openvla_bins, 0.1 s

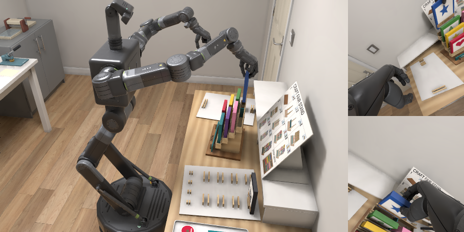R 362 -203 1585, 3 83 56, 97 12 -23, 11, tips 15 33 124, 24 59 125, 7 59 125, -10 43 56, -22 41 51. L 172 -400 1922, 1 82 57, -98 -9 15, 28, tips 15 -25 124, 23 -68 125, 6 -68 125, -10 -40 66, -21 -39 59. Base. Camera 1128, -1 -82 -57

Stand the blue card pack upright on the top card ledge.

128 129 128 128 128 128 0 128 128 128 128 128 128 128 128 128 128 128 128 128 128 128 128 128 128 128 128 128 75 128 128 128 128 128 128 128 128 128 128 128 128 128 128 128 128 128 128
